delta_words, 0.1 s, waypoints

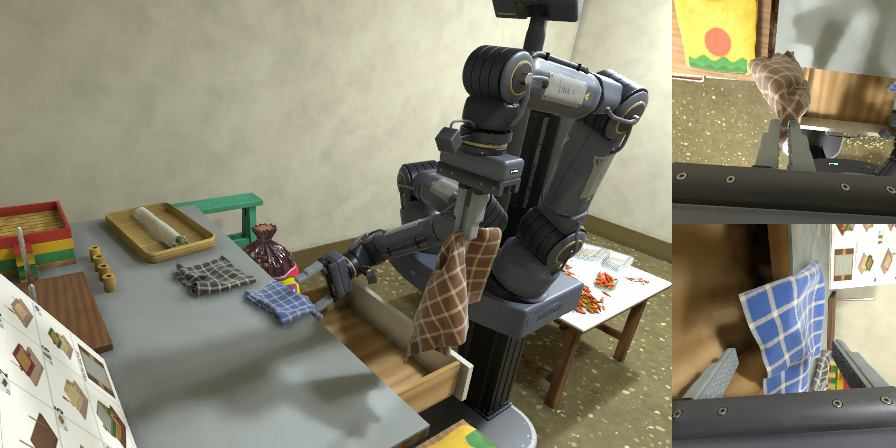R -28 614 993, -75 34 -56, -27 -94 -20, 100. L 215 268 649, 0 100 0, -60 0 80, 8. Base. Camera 1390, 3 39 92, 100 -7 0

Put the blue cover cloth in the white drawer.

R left 10 near 10 L left 1 tipaway 0 close 3 B500500500
